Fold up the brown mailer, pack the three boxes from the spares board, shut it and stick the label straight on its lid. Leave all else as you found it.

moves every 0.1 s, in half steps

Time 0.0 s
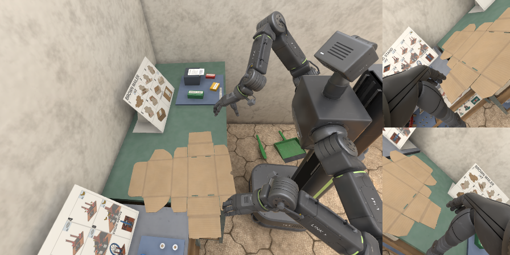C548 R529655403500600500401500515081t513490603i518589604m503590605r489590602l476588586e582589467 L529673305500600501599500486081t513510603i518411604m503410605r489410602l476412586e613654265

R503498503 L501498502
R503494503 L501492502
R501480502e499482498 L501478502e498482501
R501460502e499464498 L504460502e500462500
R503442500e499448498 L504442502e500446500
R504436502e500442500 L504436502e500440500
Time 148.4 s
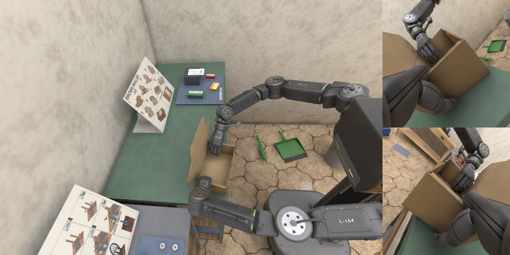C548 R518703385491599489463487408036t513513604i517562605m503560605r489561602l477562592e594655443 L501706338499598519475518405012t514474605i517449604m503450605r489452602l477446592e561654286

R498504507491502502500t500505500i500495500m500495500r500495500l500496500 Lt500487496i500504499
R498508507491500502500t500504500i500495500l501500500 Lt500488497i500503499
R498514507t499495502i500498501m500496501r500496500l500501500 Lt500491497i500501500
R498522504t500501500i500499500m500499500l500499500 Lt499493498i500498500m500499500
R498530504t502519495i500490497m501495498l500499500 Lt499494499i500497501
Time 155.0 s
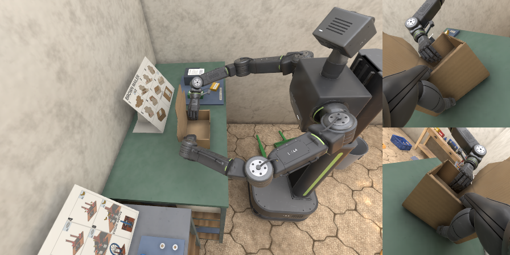C548 R491701446494598482485481403005t513527604i517544605m503545606r490548602l477554592e565656499 L487702394498598518497518402005t513472605i518455605m504454605r490453602l477448592e549654328

R504508499500500500500i500495498m500492495r500497499 L504508499500500500500
R503516500t501511496i500496498m500494496r500498499 L503516500t501488496i499505498m500503498
R503516500t500504499i500499499m500498499r500499500 L503516500t500496499i500502499m500501499r500501500
Rt500499500i500501500m501501500r500501500l500501500 Lt500501500i500499500m500499500r500499500l500499500
Rt500499500i500501500r500502500l500502500 Lt500501500i500499500m500499500r500498500l500498500
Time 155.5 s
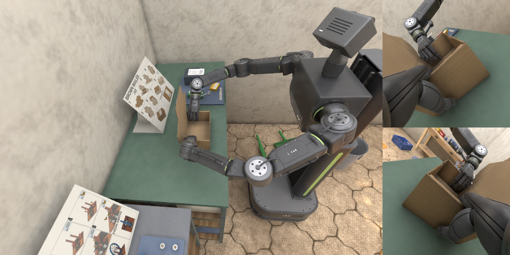C548 R491704445494598483486482403007t512526604i517545605m503546606r489548602l477553592e565657498 L487704394498599517497517402007t513473605i518454605m504453605r490452603l477448592e549655329

R503500500t500498500i500502500m500502500r500503500l500503500 Lt500502500i500498500m500498500r500497500l500497500
Rt500498500i500503500m500503500r500503500l500503500 Lt500502500i500498500m500497500r500497500l500497500
Rt500495500i500507500m500507500r500506500l500505500 Lt500505500i500493500m500493500r500493500l500496500
Rt500490500i500514500m500514499r500509500l500509500 Lt500510500i500487500m500488500r500489500l500492500
Rt500490500i500515500m500514499r500510500l500511500 Lt500510500i500486500m500488500r500488500l500489500
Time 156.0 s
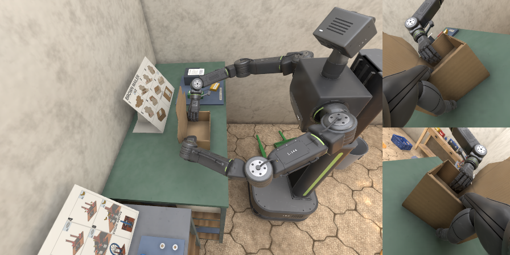C548 R491704445494598482485482403020t512520605i517552605m503553606r489554602l477560592e565657498 L487704394498598517497517402019t513479605i518447606m504446605r490445603l477442592e549655329

Rt500494500i500511500r500509500l500511499 Lt500506500l500489499
Rt500499500i500505500l501511498 Ll500492499
Rm500501500 Ll500498500
Rl501501500 Ll500503500
Rl500496501 Lt500499500
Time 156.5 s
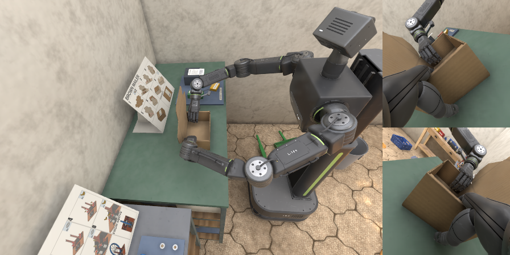C548 R491704445494598482485481403035t512515605i517563605m503563605r489563602l477574590e565657498 L487704394498598518497518402035t512485605i518437606m504438605r490437603l477432591e549655329

Rl500495501
Rl500496501
hold
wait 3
R504496502l499499500 L504498499
L506498498
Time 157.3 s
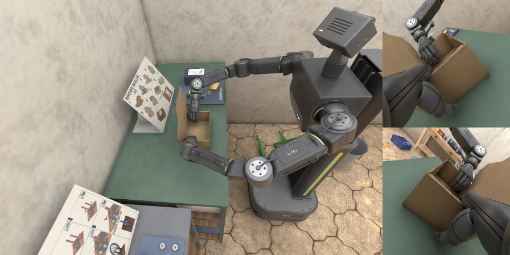C548 R491704445494598482485482403035t512516605i517563605m503563605r489563602l477568592e565657498 L487704394498598518497518402034t513484605i518437606m504438605r490436603l477435591e549655329

hold
L504498499
Rl500501499
hold
Rl501501499 Ll499500501
R504496499l501500500 L503496500
R503480500 L504480499501498502500
R503460500498498501500l500500501 L504458499504496502500
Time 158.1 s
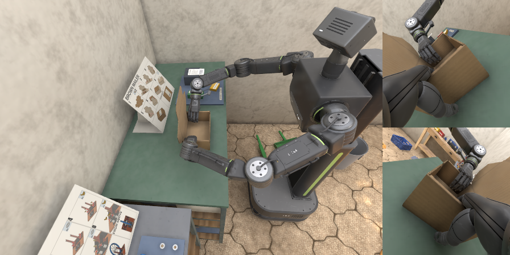C548 R491703446494598482485481403035t512516605i517563605m503563605r489563602l477568591e565657499 L487704394498598518497518402034t513484605i518437606m504438605r490436603l476435592e549655328

R501434502l500499501 L505432496
R501414502t500499500i500501500m500501500r500501500 L503412497503496500500t500501500i500499500m500499500l500499499
R503400500l500497500 L504396499
R503394503t500498500i500502500m500502500r500502500l500499500e493448511 L504392499500496500500e494448487
R507412520503500503500t500497500i500503500m500503500r500503500l500501500 L504410492503486500500
